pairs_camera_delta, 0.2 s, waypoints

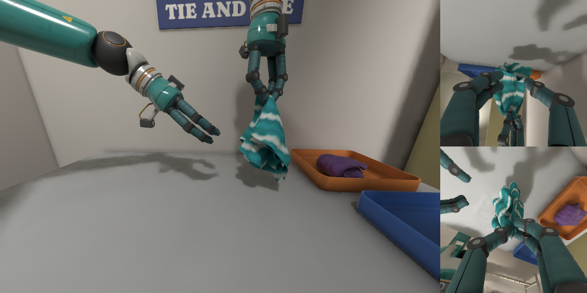R 101 -108 320, 7 98 18, 85 -15 50, 0, tips 0 -7 145, 12 6 146, -12 5 147. L -23 -33 333, 76 61 22, -6 -27 96, 34, tips 0 26 145, 12 -25 146, -12 -25 147. Base. Head 6 17. Camera 207, 0 -96 -29

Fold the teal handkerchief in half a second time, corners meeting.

R: position x=+0 y=+0 z=+0 rotation rx=+0.0 ry=+0.1 rz=+0.0 thumb thumb_x=+0 thumb_y=+15 thumb_z=-8 index index_x=+0 index_y=-11 index_z=-5 middle middle_x=+0 middle_y=-13 middle_z=-6 | L: position x=+0 y=+0 z=+0 grip=+1 thumb thumb_x=+0 thumb_y=-1 thumb_z=+0 index index_x=+0 index_y=+1 index_z=+0 middle middle_x=+0 middle_y=+1 middle_z=+0 | base forward=+0 left=+0 turn_left=+0.0
